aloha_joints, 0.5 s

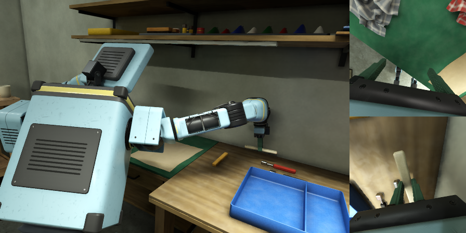R joints 2 109 16 54 106 -83 -98, 419 -766 68, -5 -14 -99, 94 -35 0, 21. L joints 135 24 -73 100 -77 109 -100, 476 81 169, 0 0 -100, 0 -100 0, 110. Torso joints 273. Base. Camera -710 -414 513, 96 9 -27, 11 -99 5
[2.355, 0.415, -1.271, 1.744, -1.343, 1.900, -1.750, 1.00, 0.031, 1.906, 0.273, 0.945, 1.841, -1.451, -1.706, 0.19, 0.273, 0.000, 0.000, 0.000]

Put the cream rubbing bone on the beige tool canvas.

[2.357, 0.415, -1.271, 1.744, -1.342, 1.901, -1.750, 1.00, 0.408, 1.772, 0.187, 1.448, 1.625, -1.612, -1.275, 0.08, 0.273, 0.000, 0.000, 0.000]
